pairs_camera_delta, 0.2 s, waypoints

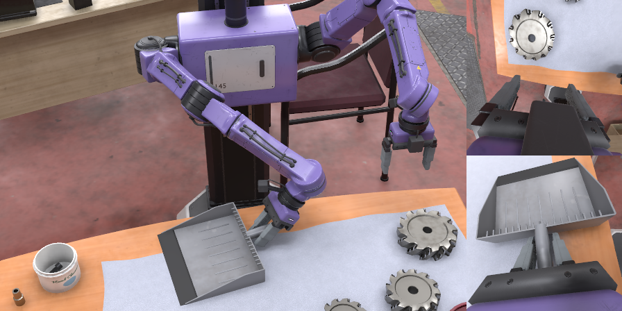R 64 207 1702, -59 73 35, -31 -61 73, 34. L 426 23 1634, 4 76 65, -99 10 -6, 94. Camera 2031, -4 -76 -65

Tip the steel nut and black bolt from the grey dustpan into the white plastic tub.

R: position x=+0 y=+0 z=+0 grip=+24 | L: position x=+0 y=+0 z=+0
